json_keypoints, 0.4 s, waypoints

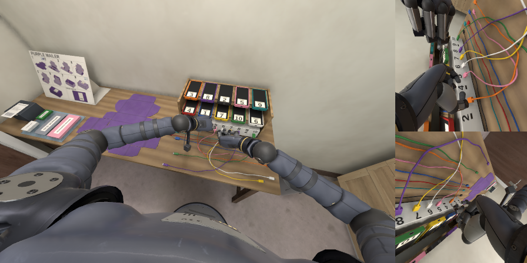R 508 -22 155, 93 31 -20, -37 76 -53, 0, tips 21 44 80, 18 47 124, 6 43 74, -10 41 66, -22 38 59. L 543 84 88, 53 13 -84, -30 95 -4, 13, tips 17 -27 106, 17 -67 108, 6 -43 74, -10 -40 66, -21 -40 59. Base. Head 14 55. Camera 120 17 667, 56 14 -82, 24 -97 0
{"right": {"points": [396.2, -59.3, 179.5, 511.3, -29.2, 160.6, 503.9, -14.0, 150.0], "thumb": [21.1, 44.5, 80.3], "index": [17.6, 47.4, 124.5], "middle": [6.1, 43.4, 74.5], "ring": [-9.9, 40.5, 65.9], "little": [-22.1, 38.4, 59.5]}, "left": {"points": [479.8, 68.0, 188.9, 538.4, 99.5, 87.7, 548.3, 68.1, 88.9], "thumb": [16.9, -27.3, 106.4], "index": [17.3, -67.1, 107.8], "middle": [6.4, -43.5, 73.9], "ring": [-9.8, -40.2, 65.9], "little": [-21.2, -39.8, 58.9]}, "base": [0.0, 0.0, 0.000], "head": [0.241, 0.960]}

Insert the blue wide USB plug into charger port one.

{"right": {"points": [396.0, -59.3, 178.5, 511.1, -29.3, 159.7, 503.6, -14.0, 149.1], "thumb": [20.9, 44.3, 80.5], "index": [17.6, 47.0, 124.1], "middle": [6.2, 43.2, 74.8], "ring": [-9.9, 40.5, 65.8], "little": [-22.1, 38.4, 59.4]}, "left": {"points": [469.7, 96.3, 190.3, 511.0, 150.5, 90.1, 533.6, 126.1, 91.8], "thumb": [16.9, -27.1, 106.8], "index": [17.2, -67.4, 107.9], "middle": [6.4, -43.4, 73.8], "ring": [-9.9, -39.7, 66.0], "little": [-21.4, -38.9, 59.7]}, "base": [0.3, 0.0, 0.000], "head": [0.243, 0.959]}
